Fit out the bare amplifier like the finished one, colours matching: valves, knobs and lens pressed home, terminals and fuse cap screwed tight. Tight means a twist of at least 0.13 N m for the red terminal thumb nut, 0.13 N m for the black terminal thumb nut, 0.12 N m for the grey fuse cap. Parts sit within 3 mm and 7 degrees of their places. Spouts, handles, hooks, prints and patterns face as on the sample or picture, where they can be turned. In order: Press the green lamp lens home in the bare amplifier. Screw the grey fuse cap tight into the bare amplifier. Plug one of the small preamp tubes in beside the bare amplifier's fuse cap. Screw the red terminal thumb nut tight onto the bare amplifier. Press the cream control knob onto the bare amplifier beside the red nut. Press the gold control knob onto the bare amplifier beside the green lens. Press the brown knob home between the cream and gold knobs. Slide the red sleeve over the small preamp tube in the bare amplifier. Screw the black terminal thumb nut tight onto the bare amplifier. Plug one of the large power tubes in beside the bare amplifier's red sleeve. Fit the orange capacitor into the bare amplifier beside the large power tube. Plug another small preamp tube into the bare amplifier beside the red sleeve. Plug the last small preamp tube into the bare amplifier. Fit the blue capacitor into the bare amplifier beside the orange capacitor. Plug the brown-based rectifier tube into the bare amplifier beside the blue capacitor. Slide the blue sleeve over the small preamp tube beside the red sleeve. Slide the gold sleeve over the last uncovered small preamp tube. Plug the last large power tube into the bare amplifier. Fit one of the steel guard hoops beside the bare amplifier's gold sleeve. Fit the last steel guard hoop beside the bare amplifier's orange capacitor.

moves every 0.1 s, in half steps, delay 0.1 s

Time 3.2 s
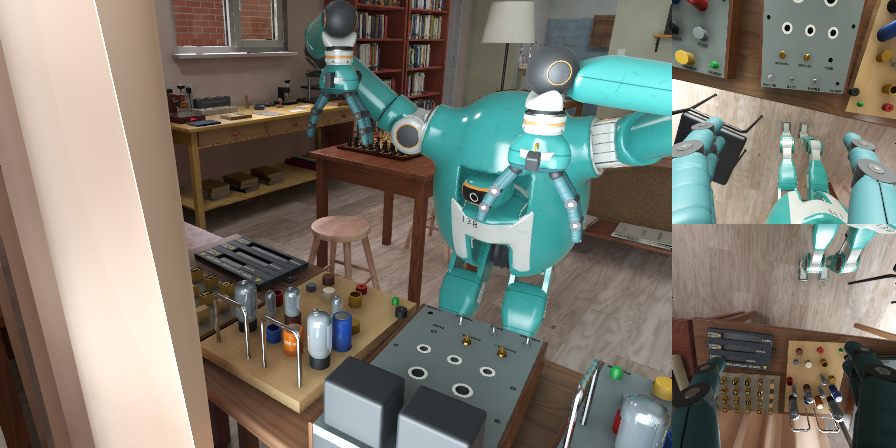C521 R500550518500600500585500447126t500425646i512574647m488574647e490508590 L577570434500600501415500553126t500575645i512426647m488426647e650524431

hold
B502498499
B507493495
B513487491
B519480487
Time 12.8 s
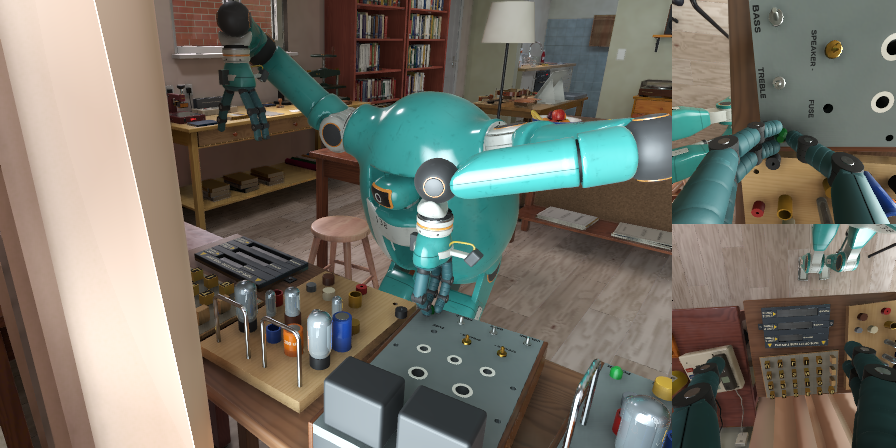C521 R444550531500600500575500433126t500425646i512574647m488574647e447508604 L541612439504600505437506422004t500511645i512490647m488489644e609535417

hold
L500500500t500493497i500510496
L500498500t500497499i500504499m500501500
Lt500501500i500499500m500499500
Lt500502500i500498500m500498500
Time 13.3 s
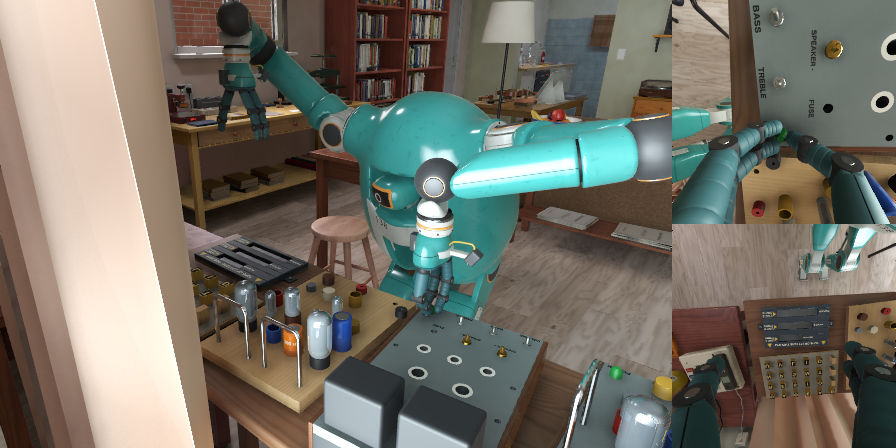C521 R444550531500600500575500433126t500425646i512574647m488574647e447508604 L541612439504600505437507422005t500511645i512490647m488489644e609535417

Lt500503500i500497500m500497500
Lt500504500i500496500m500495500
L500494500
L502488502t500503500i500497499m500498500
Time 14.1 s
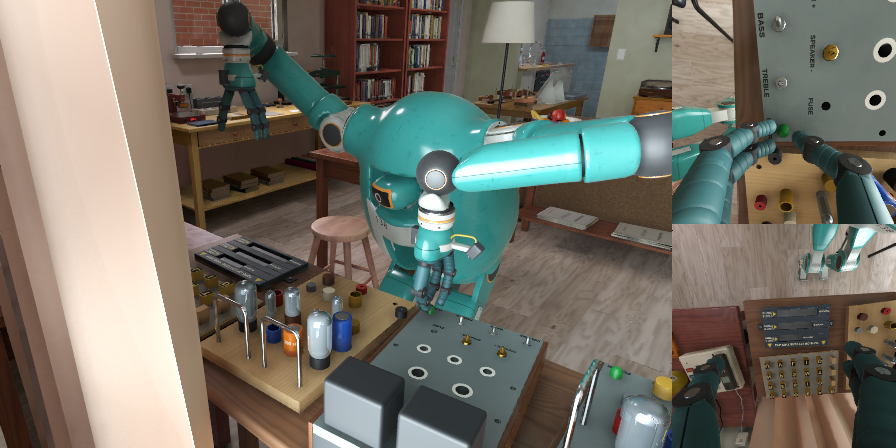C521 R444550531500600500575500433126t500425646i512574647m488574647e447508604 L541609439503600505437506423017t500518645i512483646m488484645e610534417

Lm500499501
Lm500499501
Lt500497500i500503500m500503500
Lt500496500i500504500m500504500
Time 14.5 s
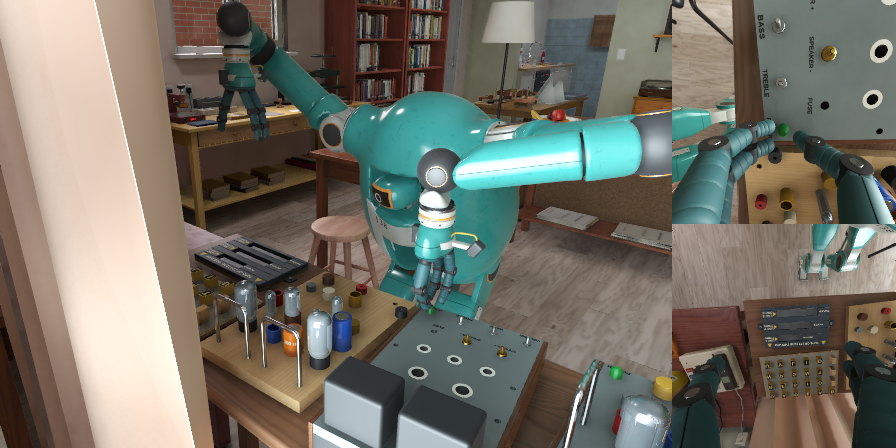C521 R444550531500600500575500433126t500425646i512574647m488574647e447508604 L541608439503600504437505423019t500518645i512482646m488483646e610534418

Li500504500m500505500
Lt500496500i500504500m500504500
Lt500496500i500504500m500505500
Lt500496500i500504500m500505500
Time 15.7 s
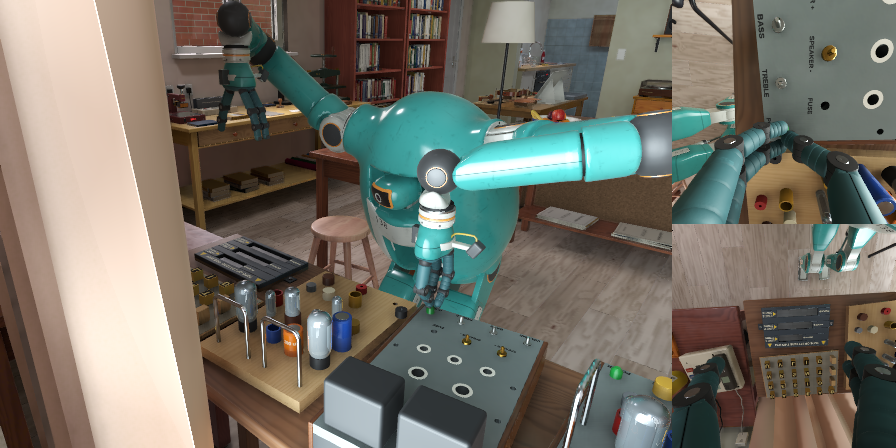C521 R444550531500600500575500433126t500425646i512574647m488574647e447508604 L541609439503600504437505423000t500503643i512497645m488498645e610534417

L500512500t500478486i500518491m500519490
L502514502t500485491i500512494m500512493
L503518503t500493496i500506497m500506497
L503520505t500498499i500502499m500502499
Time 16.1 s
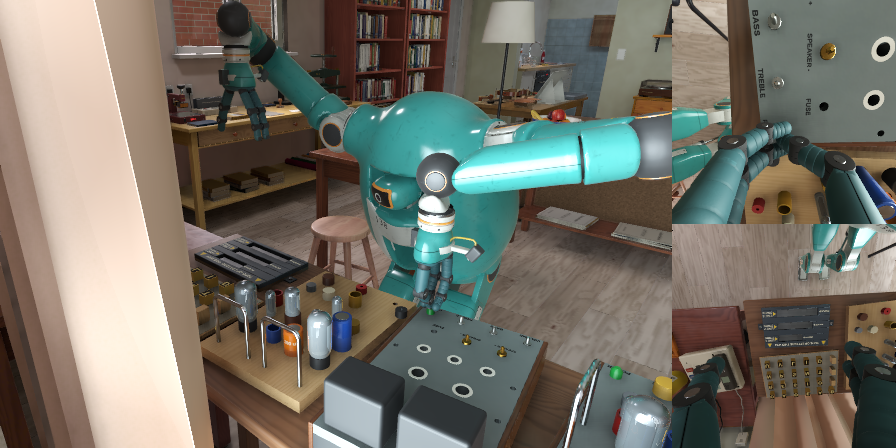C521 R444550531500600500575500433126t500425646i512574647m488574647e447508604 L541610439502600503437504423000t500501641i512499644m488500644e610535417

L503524505t500502501i500499500m500499500
L505528505t500504502i500498501m500499501
L505532505t500503502
L503536503t500501502i500499502
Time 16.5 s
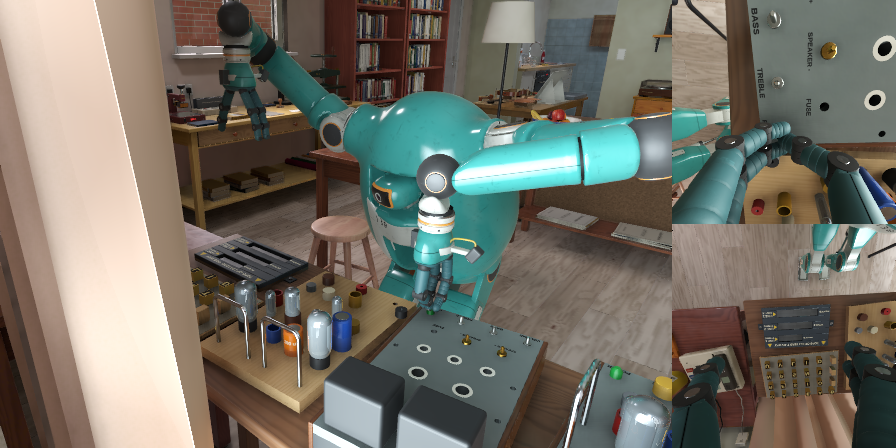C521 R444550531500600500575500433126t500425646i512574647m488574647e447508604 L541611439502600503437503423000t500503641i512499643m488499644e610535417

L500500498500500500500m500499501
L500500498
hold
Lt500499500m500501500
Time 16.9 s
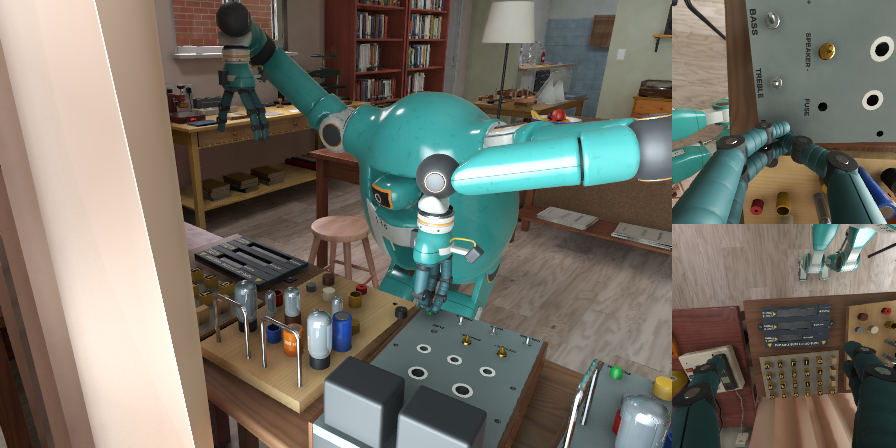C521 R444551531500600500575500433126t500425646i512574647m488574647e447508604 L541611438502600502437503423000t500504643i512498645m488498645e610535417

hold
hold
L500500502
L500498502
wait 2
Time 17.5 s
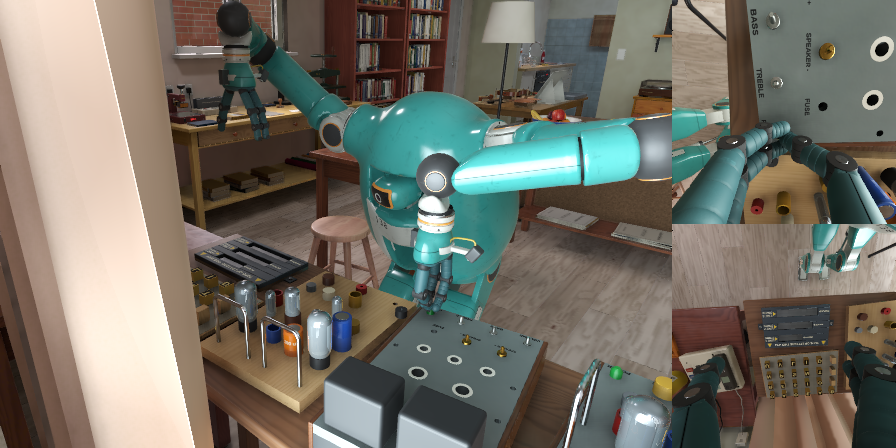C521 R444550531500600500575500433126t500425646i512574647m488574647e447508604 L541610438502600502437503423000t500504643i512498645m488498646e610535417

hold
L500488500t500500501i500498500m500499500
L497478503500498500500t500508502i500491501m500491501
L479480515500490500500t500517502i500483501m500482501
L455486530502480500500t500520502i500481501m500481501
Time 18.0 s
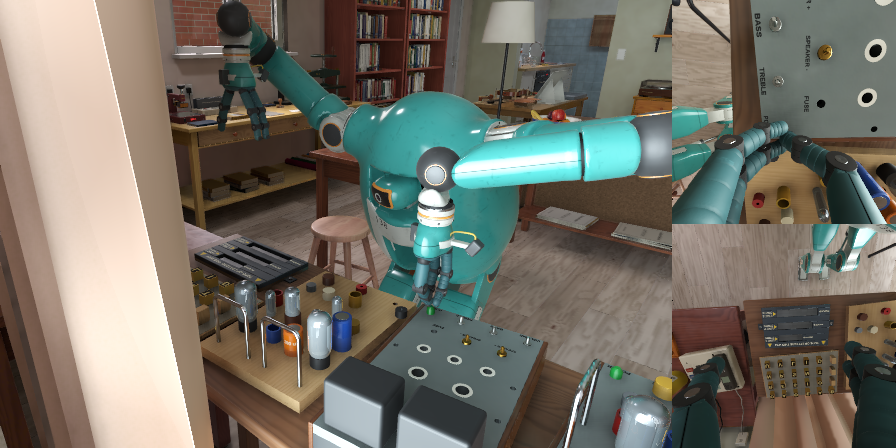C521 R444550531500600500575500433126t500425646i512574647m488574647e447508604 L540607439502600502438503422000t500506644i512494646m488494646e610534417

L437498542500472500500
L429508550500468500500e404498490
L425512553500466500500
L425512551500464500500
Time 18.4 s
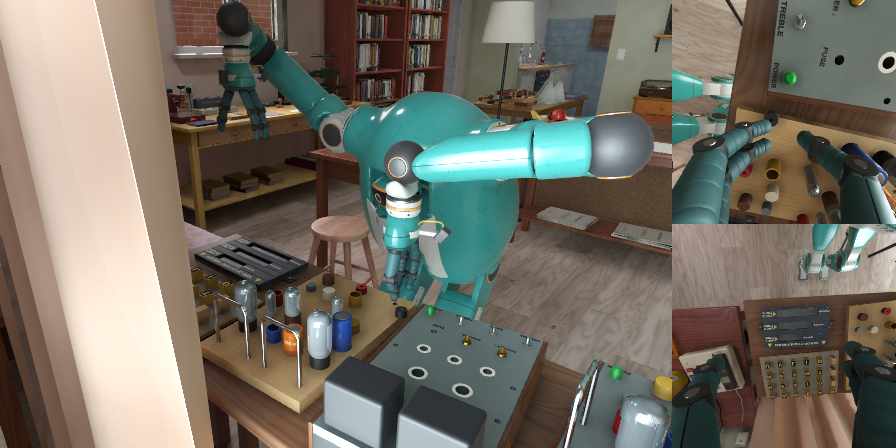C521 R444550531500600500575500433126t500425646i512574647m488574647e447508603 L524608450502600503459504409029t500524645i512477646m488478647e588534415

R500500500 L425512553502464502500m500499500
L425512553502466502500
L425514553500466502500
L427514550500466500500e411504525
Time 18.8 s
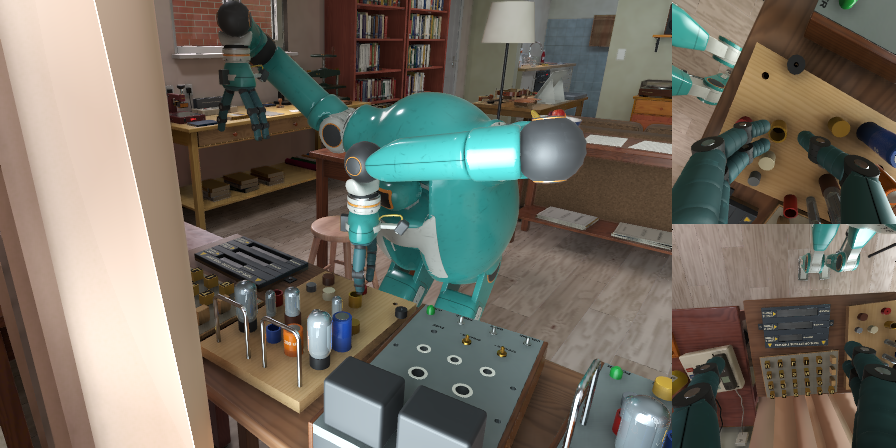C521 R444550531500600500575500433126t500425646i512574647m488574647e447508603 L508611462501600504484504401029t500524645i512477646m488477647e567537417

L427514550500466500500
L427512552500466502500
L434516547500468502500
L443514539500474502500
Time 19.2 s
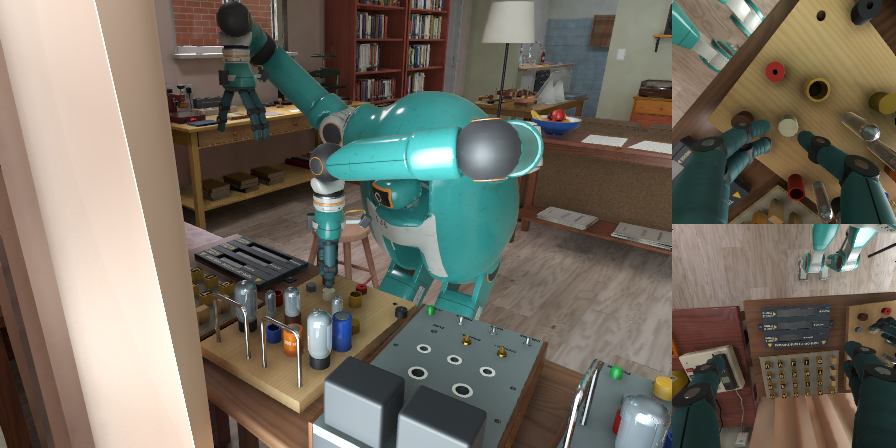C521 R444551531500600500575500433126t500425646i512574647m488574647e447508604 L494613472501600504507504400030t500524645i512477646m488477647e553538423

L463516526500482502500
L479514515500490502500
L491508506
L498502502500498500500
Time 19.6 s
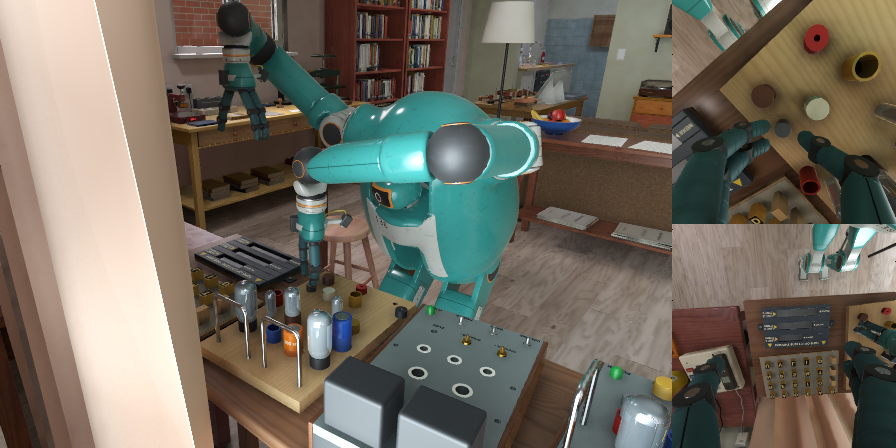C521 R444550531500600500575500433126t500425646i512574647m488574647e447508604 L487616477500600504518504402030t500524645i512477646m488477647e544540428

hold
hold
L502508498
L502514498502502500500
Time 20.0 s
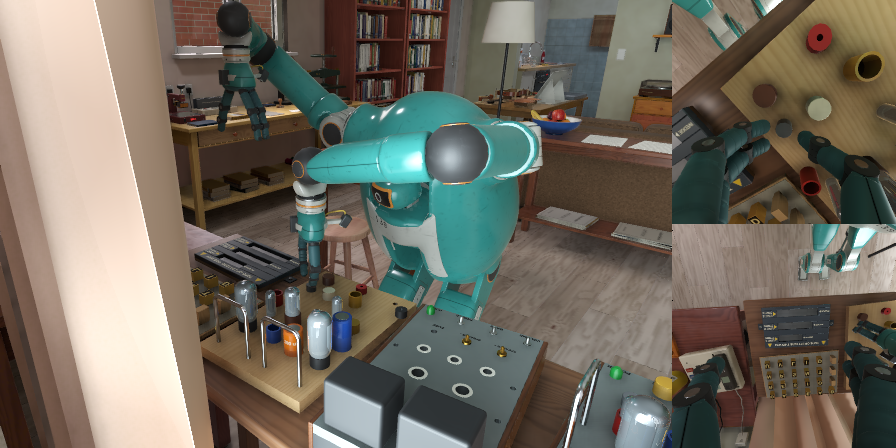C521 R444550531500600500575500433126t500425646i512574647m488574647e447508604 L487616477500600504519504402030t500524645i512477646m488477647e543540428

L500518498
L500520500
L500518500
L500510500
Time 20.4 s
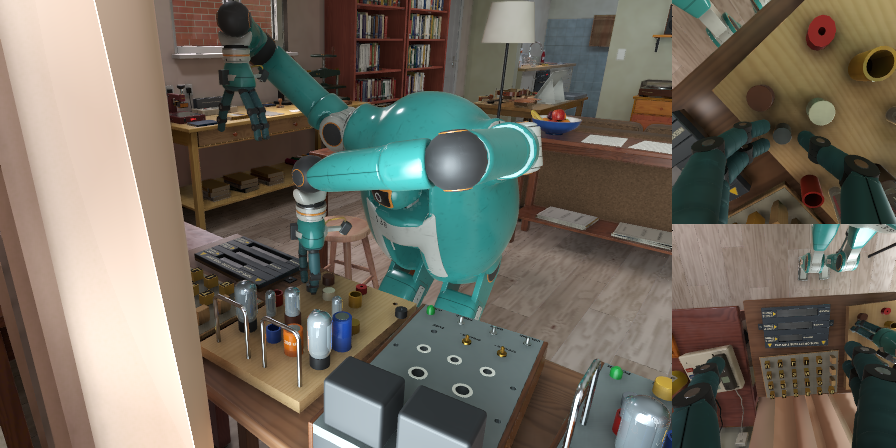C521 R444550531500600500575500433126t500425646i512574647m488574647e447508604 L487621477500600505518505402030t500524645i512477646m488477647e543543428

L500504500
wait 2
Lt500495500i500505500m500505500
hold
Lm500506500
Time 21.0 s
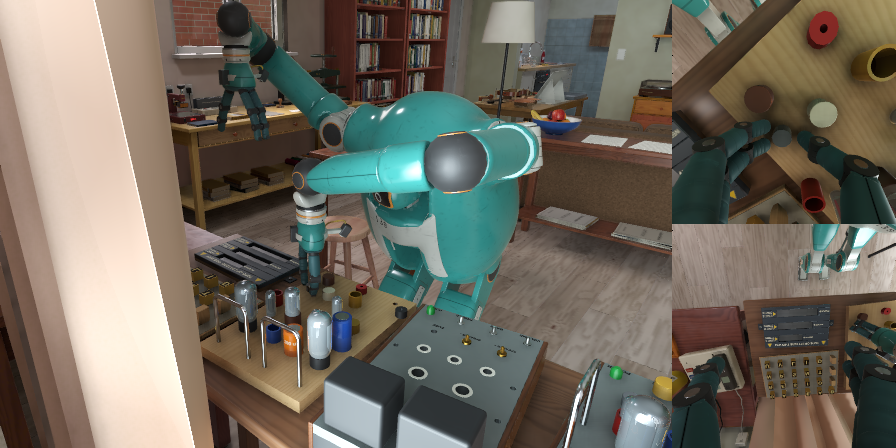C521 R444550531500600500575500433126t500425646i512574647m488574647e447508604 L487621477500600505518505402024t500521645i512480646m488480647e543544428

Lt500495500i500505500m500506500
Lt500495500i500505500m500506500
Lm500506500
Lt500501500i500505500m500501500
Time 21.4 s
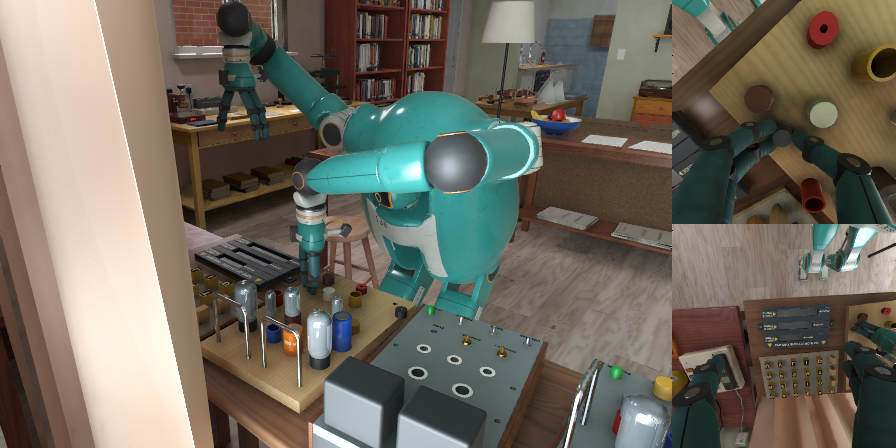C521 R444550531500600500575500433126t500425646i512574647m488574647e447508604 L487621477500600505518505402015t500517646i512484647m488485647e543544428

Lt500501500i500502500
Lt500487495i500509497m500511496
Lt500474487i500516492m500520491
Lt500474487i500517492m500520491
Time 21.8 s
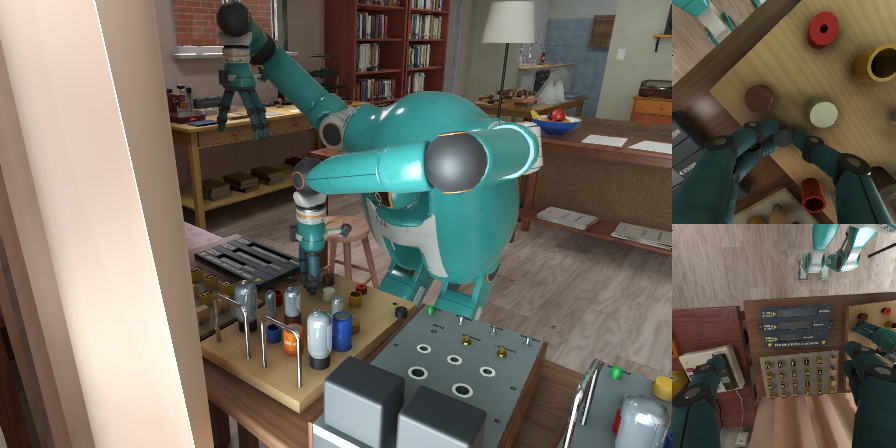C521 R444550531500600500575500433126t500425646i512574647m488574647e447508604 L487621477500600505518505402012t500516645i512487647m488487647e543544428

Lt500476488i500517492m500520491
L500494500t500477489
L500482500
L507464494500496500500
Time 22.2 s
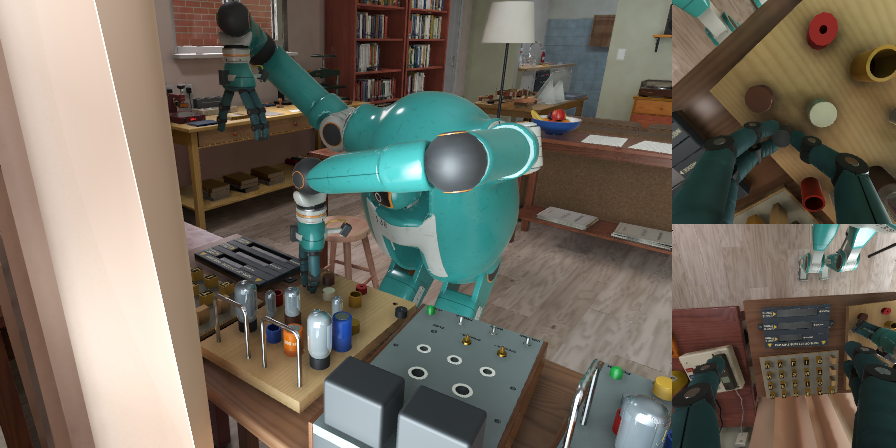C521 R444550531500600500575500433126t500425646i512574647m488574647e447508604 L487620477500600505518505402010t500514645i512487646m488487647e543543428

L517446484500492500500
L536444466500488500500e550458477
L560458444500482500500
L575474429500476500500
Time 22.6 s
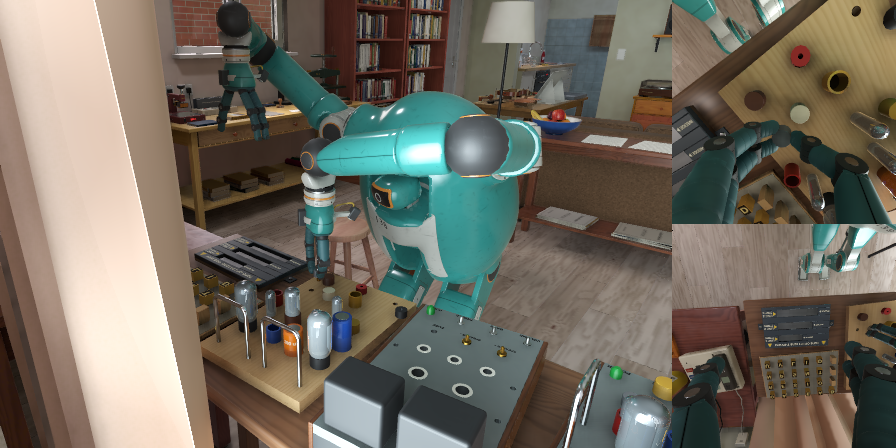C521 R444551531500600500575500433126t500425646i512574647m488574647e447508604 L493610471499600505525505403010t500514645i512487646m488487647e549537425

L580486424500474500500
L578494424502474498500
L580496424502474498500
L580494424500474500500e610490489
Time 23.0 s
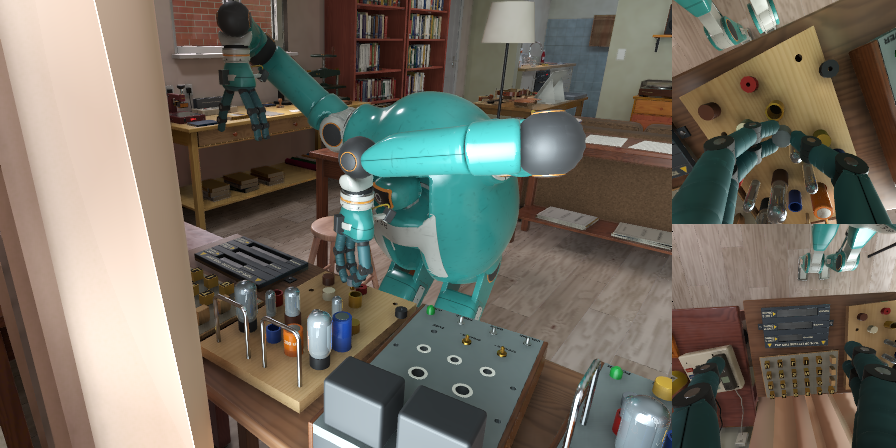C521 R444550531500600500575500433126t500425646i512574647m488574647e447508604 L510607455499600505544505410010t500514645i512487646m488487647e572534417

L580494424500476500500e612490496
L580496425500476498500e607496504
L580496424500474498500e604500510
L575496429500476500500e592500517
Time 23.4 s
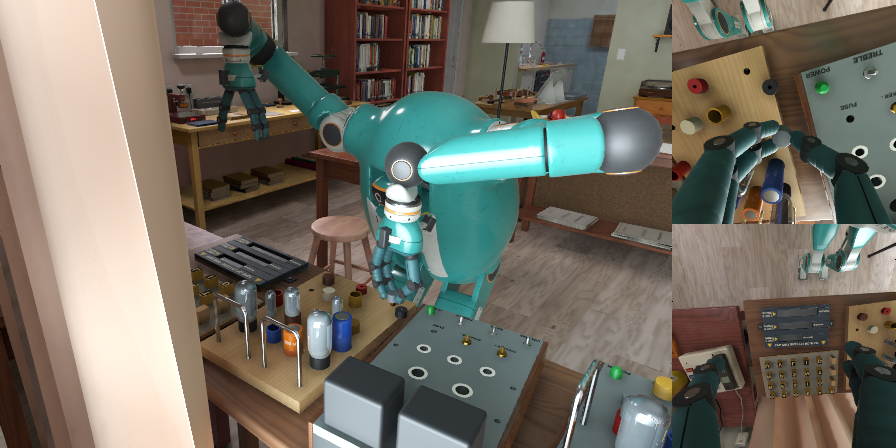C521 R444551531500600500575500433126t500425646i512574647m488574647e447508604 L527606438498600505560505420010t500514645i512487646m488487647e597533415

L566498437500478500500e578498520
L551506452500484498500e557498516
L529510471500490498500e528504508
L511510485e509502502
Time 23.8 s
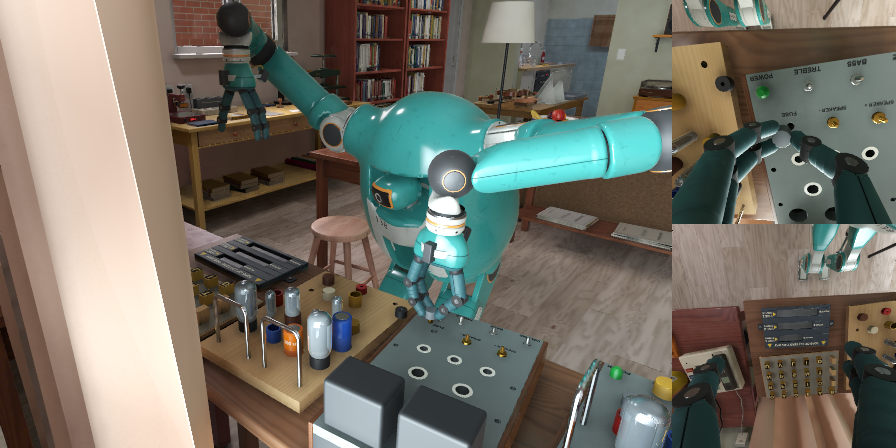C521 R444550531500600500575500433126t500425646i512574647m488574647e447508604 L540606426497600505571506430010t500514645i512487646m488487647e615533419

hold
L500502500498500500500
L500502502
hold
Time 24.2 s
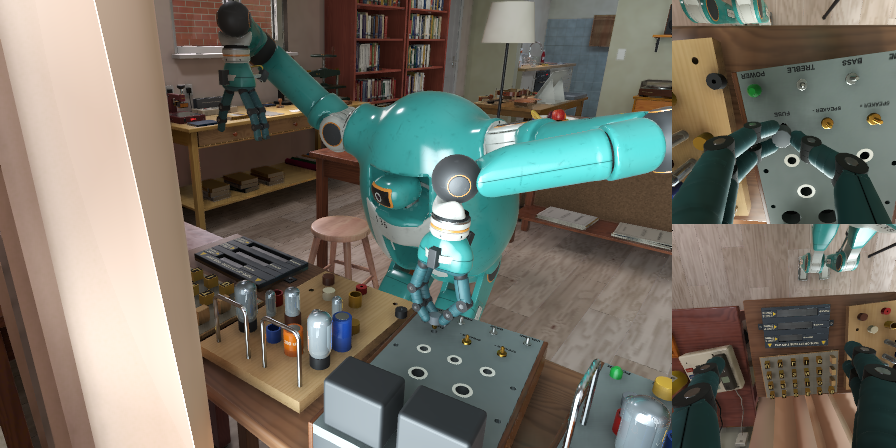C521 R444551531500600500575500433126t500425646i512574647m488574647e447508604 L541608425497600504572505431010t500514645i512487646m488487647e616533420

L500500500502500502500
L500502500503500503500
L500506500503500503500
L500508500
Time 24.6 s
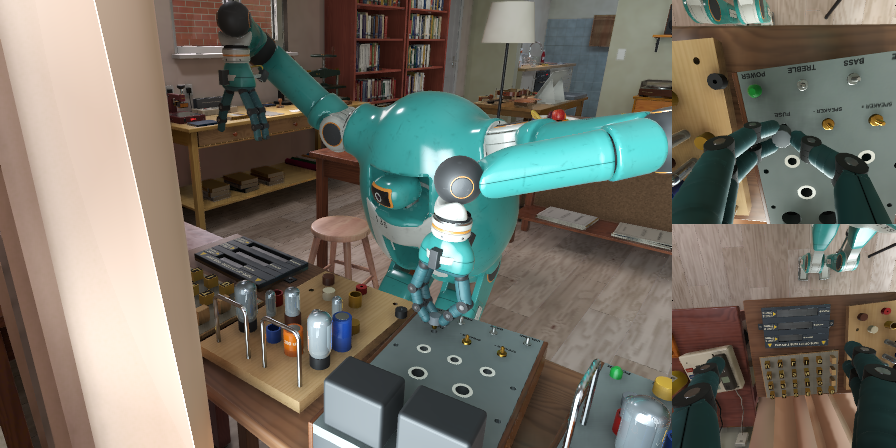C521 R444550531500600500575500433126t500425646i512574647m488574647e447508604 L541608425495600505572507431010t500514645i512487646m488487647e617533420

L500510500
L500512500
L500512500
L500512500
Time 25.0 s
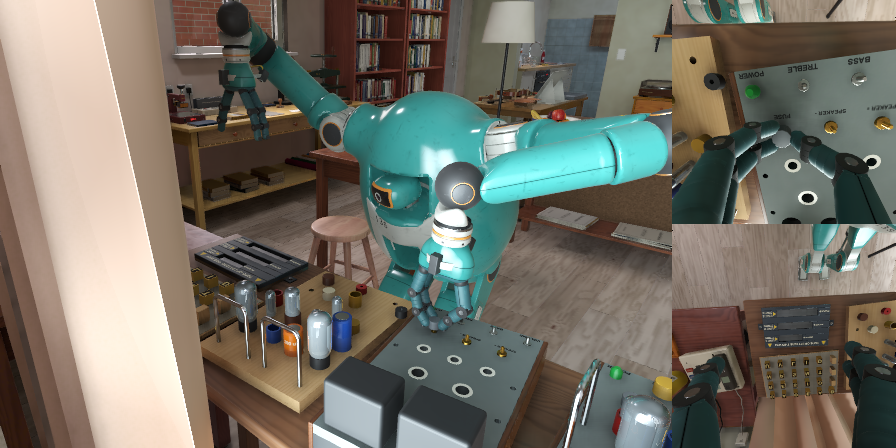C521 R444550531500600500575500433126t500425646i512574647m488574647e447508604 L541610425495600506572508431010t500514645i512487646m488487647e617534420

L500512500
L500510500
L500500500t500476487i500519491m500522489
Lt500473485i500521490m500524488
hold
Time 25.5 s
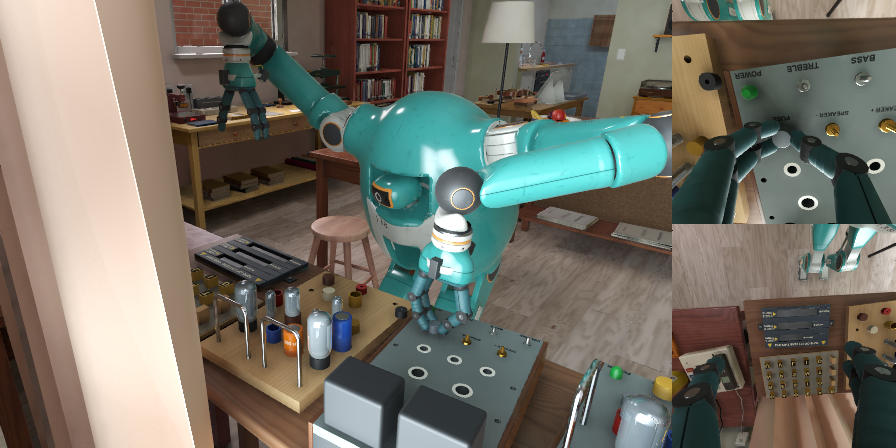C521 R444550531500600500575500433126t500425646i512574647m488574647e447508604 L541612425495600506572508431010t500514645i512487646m488487647e616534419

hold
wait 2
Lt500475487i500520491m500523489
L500502500500504500500t500478489i500517492m500520491
L500502500500530500500
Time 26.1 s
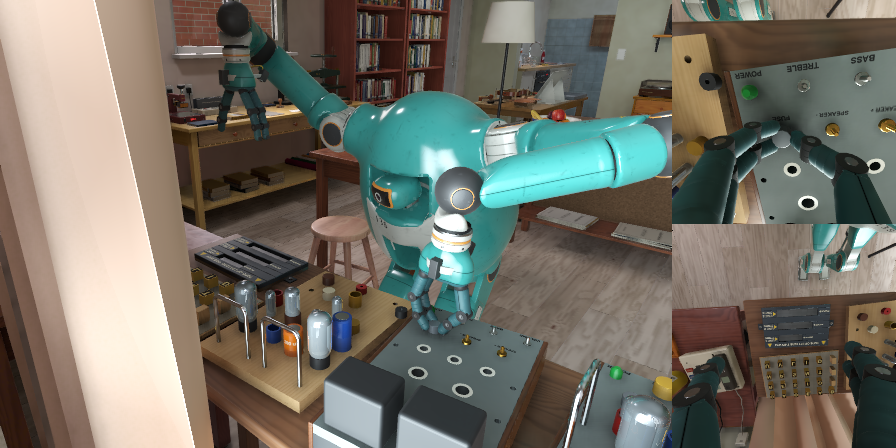C521 R444550531500600500575500433126t500425646i512574647m488574647e447508604 L541612425495600506572508431010t500514645i512487646m488487647e616534419

L498502500500560500500t500477488i500518492m500521490
L498502498500584498500t500475487i500519491m500523489
L498502498500598498500t500472484i500522489m500525487
L498502500500604500500t500469482i500524488m500527486e480504494
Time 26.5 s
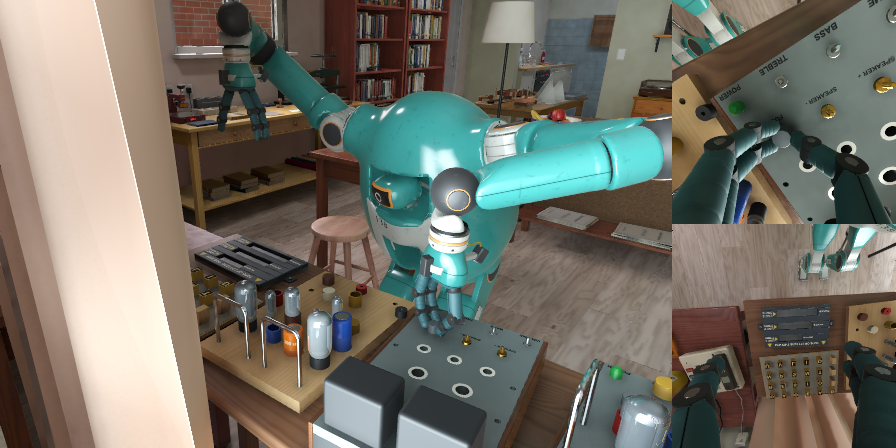C521 R444550531500600500575500433126t500425646i512574647m488574647e447508604 L541612424499600507521507403010t500514645i512487646m488487647e614536418

L498502500500606500500
L498502500500604498500
L498502500500604498500t500470482e478502494
L498502500500604498500
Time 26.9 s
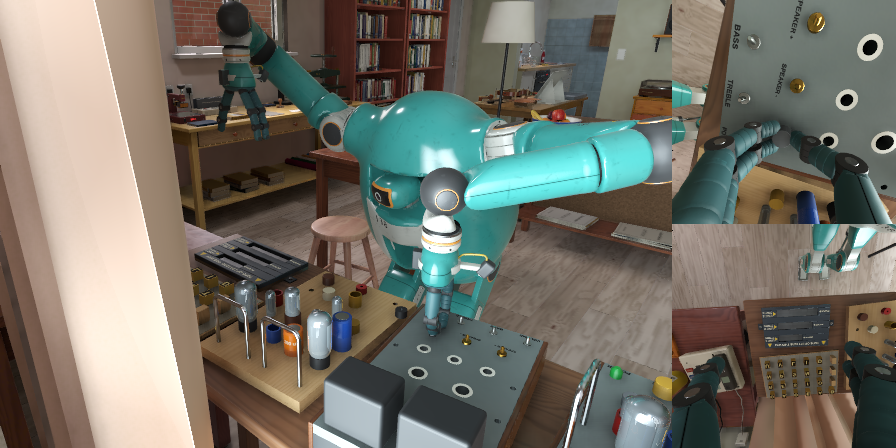C521 R444551531500600500575500433126t500425646i512574647m488574647e447508604 L540612424505600506446508416009t500514645i512488646m488487646e610536417

L498502502500604500500
L498502502500604500500
L498502502500604500500e489500498
L500502502498606498500
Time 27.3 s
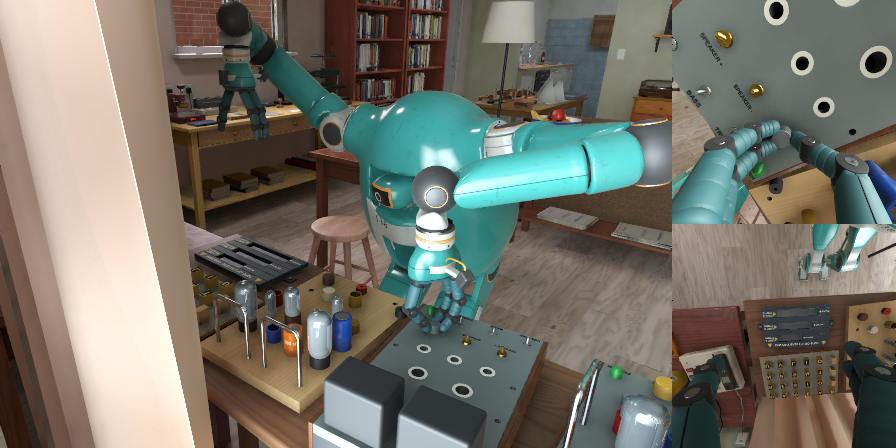C521 R444550531500600500575500433126t500425646i512574647m488574647e447508604 L540612425508600502405508470009t500514644i512488646m488487646e608537416

L500502502498604500500
L500502502500604500500e500500502
L500502502500604498500
L502502502500604498500
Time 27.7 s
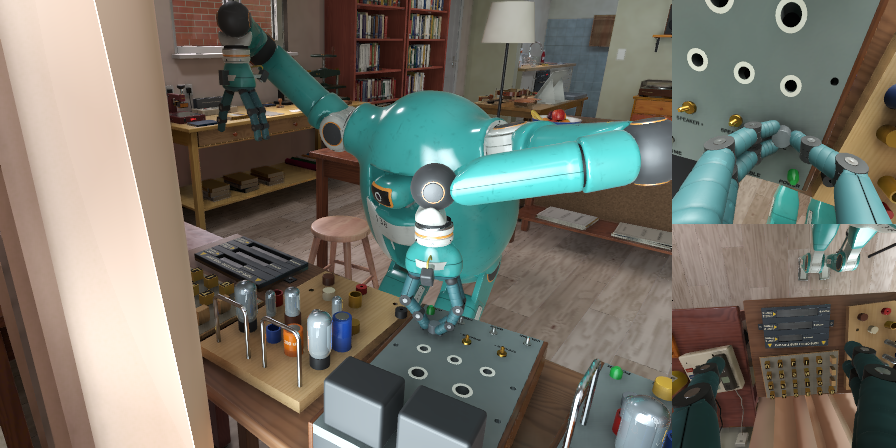C521 R444551531500600500575500433126t500425646i512574647m488574647e447507604 L540612425507600496412508547009t500514644i512488646m488487646e608537416

L502502500500604500500
L502502500500606500500e515496505
L502502500500604500500
L502502500500604500500
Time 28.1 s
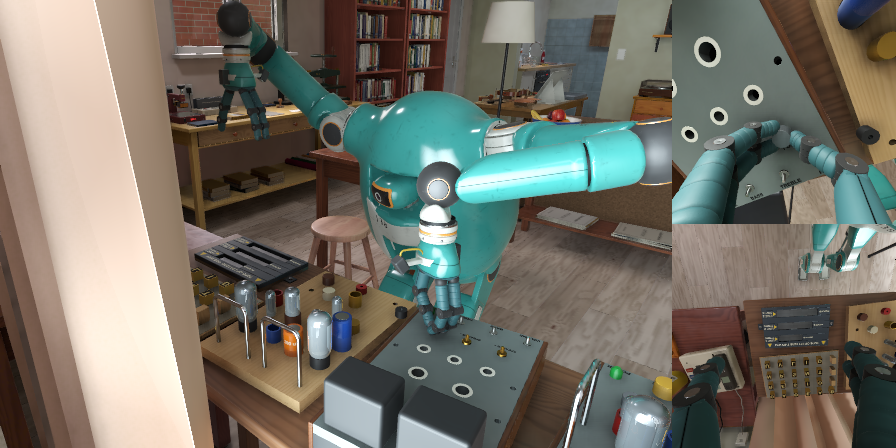C521 R444550531500600500575500433126t500425646i512574647m488574647e447508604 L540612426502600493471508595009t500514644i512488646m488487646e611537417

L502502500500604500500
L502502498500604500500e516498507
L502502498500604500500
L502502498500606500500
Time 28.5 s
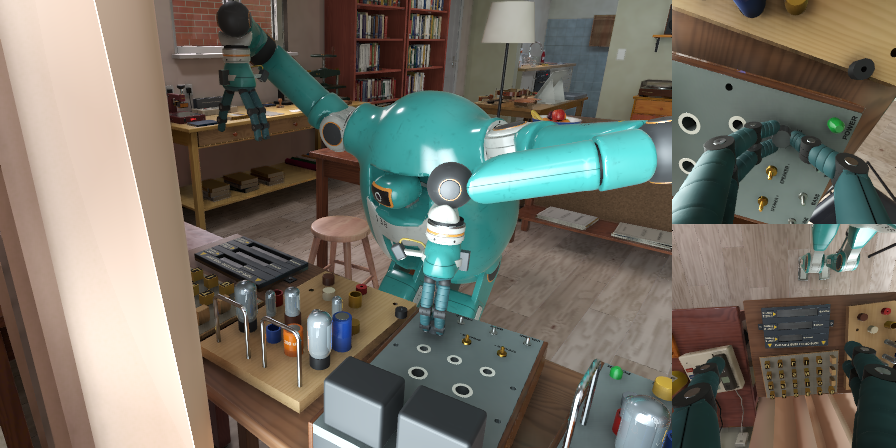C521 R444551531500600500575500433126t500425646i512574647m488574647e447507604 L541612426496600494546507588009t500514644i512488646m488487646e615536418

L502502498500604500500
L500502498500592500500
L500502498500574500500e505496503
L500502498500544500500
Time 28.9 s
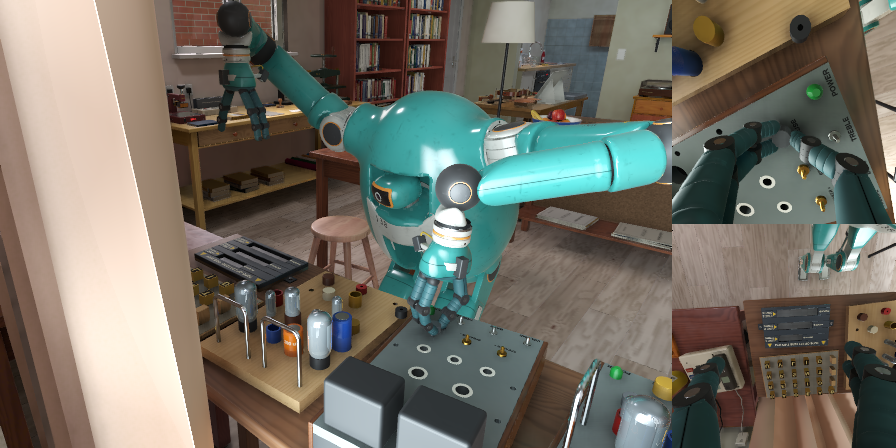C521 R444550531500600500575500433126t500425646i512574647m488574647e447508604 L541612425493600498593507536009t500514644i512488646m488487646e618537419

hold
L498502500500502500500
hold
L500500500500500500500
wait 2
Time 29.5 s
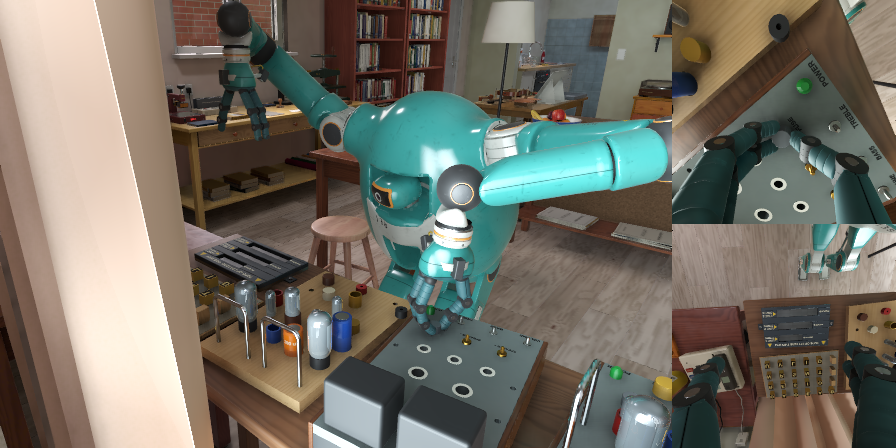C521 R444550531500600500575500433126t500425646i512574647m488574647e447508604 L541612425493600499597508523009t500514644i512487646m488487646e618536420

hold
L498502500502502500500t500474486i500521490m500524488
L498502498502504498500t500489495i500509496m500511496
L498500498501502496500t500501500i500499500m500499500
L498500498501500494500t500502500i500498500m500498500
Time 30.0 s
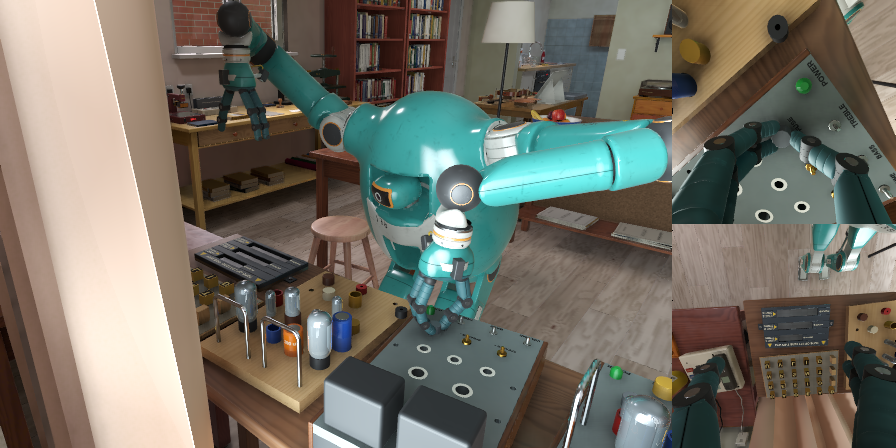C521 R444550531500600500575500433126t500425646i512574647m488574647e447508604 L541612425494600500598506521011t500515645i512487646m488487647e617536419

L498498498501498494500t500502500i500497500m500497500
L498498498501490494500t500503500i500496500m500496500
L500498500502466498500t500505500i500493500m500493500
L500500500502440500500t500506500
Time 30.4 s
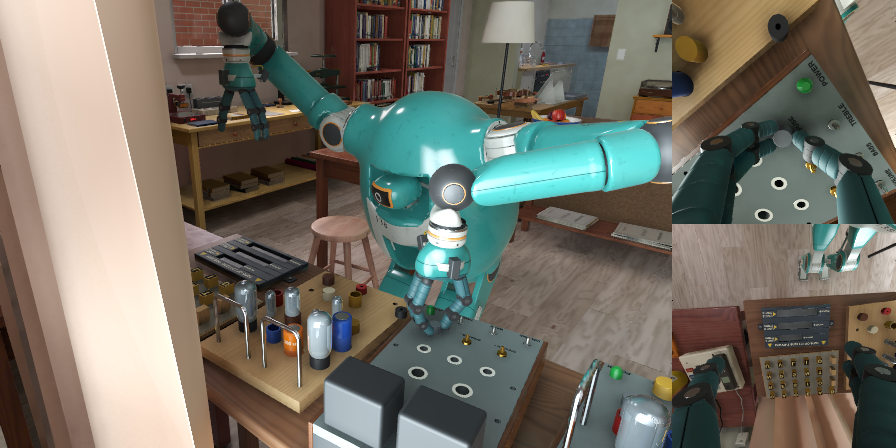C521 R444550531500600500575500433126t500425646i512574647m488574647e447508604 L541612425498600500596502528018t500519645i512484646m488483647e615536418

L500500502500420500500t500503501i500496501m500496500
L498500502500406500500
L498500502500400502500e496494501
L498500500500398502500
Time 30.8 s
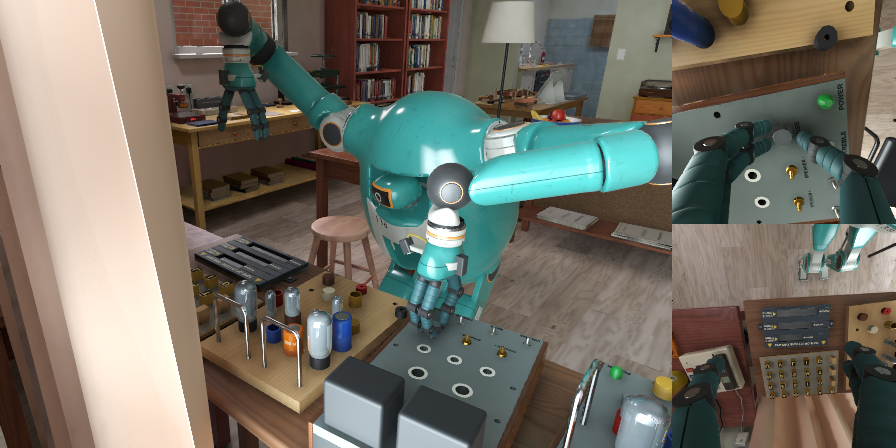C521 R444550531500600500575500433126t500425646i512574647m488574647e447508604 L541612425499600499569501573027t500523646i512479647m488478647e614537418

L498500500500398502500
L500500500500398500500
L500500500500398500500
L498500500500400502500e492496500
